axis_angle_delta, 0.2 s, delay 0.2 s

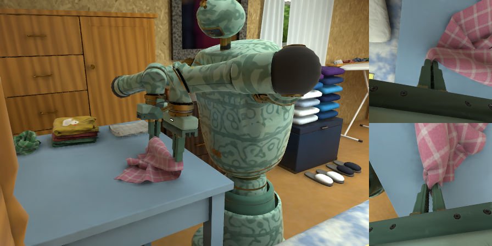R 409 -26 876, 9 5 -99, 100 -1 9, 8. L 428 178 892, 8 0 -100, 0 -100 0, 3. Base. Camera 757 789 1204, -48 -83 -30, -87 50 -1

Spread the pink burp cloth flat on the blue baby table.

right position: 1.2 -0.1 5.2; rotation: 0.01 0.10 -1.00 9.1; gripper: 3.7
left position: 0.0 0.0 0.0; gripper: 0.5
base: 0.0 0.0 0.0
